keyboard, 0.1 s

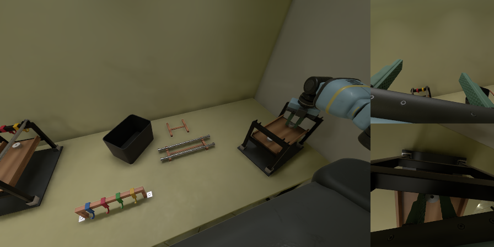R 520 500 513, 0 100 0, 80 0 -61, 25. L -488 20 85, -23 7 97, 91 37 19, 110. Base. Head -20 44. Camera 639, 0 70 72, 100 0 0

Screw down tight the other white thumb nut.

R> d1 r1 e12 x25
